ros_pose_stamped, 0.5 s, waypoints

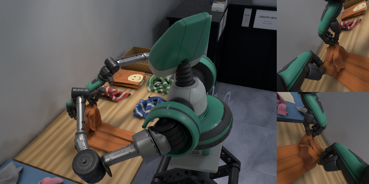R 533 -90 160, 0 0 -100, 85 52 0, 0, tips 17 50 120, 21 62 126, 4 56 125, -13 52 122, -28 54 109. L 540 37 160, 0 0 -100, -77 64 0, 0, tips 16 -47 121, 16 -60 126, 3 -54 124, -13 -51 122, -28 -53 110. Base. Camera -108 918 978, 31 -78 -55, -94 -35 -3
right_pose: {position: {x: 0.5330, y: -0.0898, z: 0.1600}, orientation: {x: 0.489, y: 0.872, z: 0.001, w: 0.002}}
right_gripper: {position: 0.0000}
right_thumb: {thumb_x: 0.0174, thumb_y: 0.0497, thumb_z: 0.1200}
right_index: {index_x: 0.0205, index_y: 0.0621, index_z: 0.1263}
right_middle: {middle_x: 0.0039, middle_y: 0.0556, middle_z: 0.1246}
right_ring: {ring_x: -0.0126, ring_y: 0.0517, ring_z: 0.1215}
right_little: {little_x: -0.0280, little_y: 0.0537, little_z: 0.1092}
left_pose: {position: {x: 0.5395, y: 0.0366, z: 0.1599}, orientation: {x: -0.424, y: 0.906, z: 0.001, w: 0.003}}
left_gripper: {position: 0.0000}
left_thumb: {thumb_x: 0.0164, thumb_y: -0.0471, thumb_z: 0.1206}
left_index: {index_x: 0.0161, index_y: -0.0597, index_z: 0.1257}
left_middle: {middle_x: 0.0035, middle_y: -0.0541, middle_z: 0.1243}
left_ring: {ring_x: -0.0126, ring_y: -0.0509, ring_z: 0.1217}
left_little: {little_x: -0.0279, little_y: -0.0531, little_z: 0.1095}
base: {forward: 0.0000, left: 0.0000, turn_left: 0.000}

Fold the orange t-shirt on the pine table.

right_pose: {position: {x: 0.5038, y: -0.0868, z: 0.1661}, orientation: {x: 0.489, y: 0.872, z: -0.001, w: -0.001}}
right_thumb: {thumb_x: 0.0193, thumb_y: 0.0717, thumb_z: 0.1070}
right_index: {index_x: 0.0196, index_y: 0.0387, index_z: 0.1170}
right_middle: {middle_x: 0.0045, middle_y: 0.0474, middle_z: 0.1205}
right_little: {little_x: -0.0279, little_y: 0.0541, little_z: 0.1093}
left_pose: {position: {x: 0.5097, y: 0.0385, z: 0.1663}, orientation: {x: -0.428, y: 0.904, z: 0.005, w: 0.000}}
left_thumb: {thumb_x: 0.0192, thumb_y: -0.0713, thumb_z: 0.1068}
left_index: {index_x: 0.0196, index_y: -0.0379, index_z: 0.1166}
left_middle: {middle_x: 0.0045, middle_y: -0.0461, middle_z: 0.1204}
left_ring: {ring_x: -0.0126, ring_y: -0.0508, ring_z: 0.1217}
left_little: {little_x: -0.0278, little_y: -0.0535, little_z: 0.1095}
base: {forward: -0.0001, left: 0.0000, turn_left: 0.000}
